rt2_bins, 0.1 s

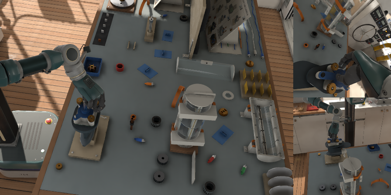R 491 -354 238, -11 -12 -99, 89 -46 -4, 27, tips 16 26 125, 24 68 126, 6 68 126, -10 40 66, -21 39 59. Camera 596 -1043 1163, 9 62 -78, 100 -3 9

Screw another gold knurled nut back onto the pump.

0 138 140 128 128 128 128 186 128 128 128 128 128 128 128 128 128 128 128 128 128 128 128
